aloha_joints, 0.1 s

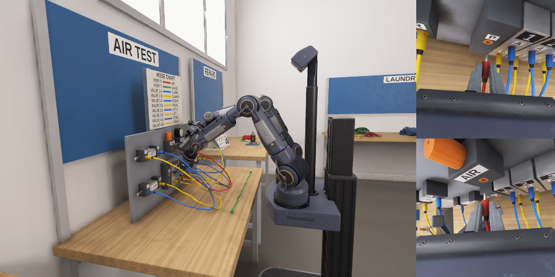R joints -51 44 -43 75 49 36 0, 633 65 284, 57 51 -65, 0 -79 -61, 12. L joints -28 38 -29 91 22 21 -9, 634 131 153, 58 -21 -79, 1 -96 26, 12. Torso joints 468. Base. Camera 98 1299 511, 30 -95 -14, -96 -29 -3
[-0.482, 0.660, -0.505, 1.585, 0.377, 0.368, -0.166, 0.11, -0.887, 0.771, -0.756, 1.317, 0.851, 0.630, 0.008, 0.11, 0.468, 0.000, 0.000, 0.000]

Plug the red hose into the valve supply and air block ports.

[-0.478, 0.667, -0.505, 1.568, 0.376, 0.382, -0.166, 0.00, -0.880, 0.778, -0.755, 1.304, 0.851, 0.636, 0.012, 0.00, 0.468, 0.000, 0.000, 0.000]
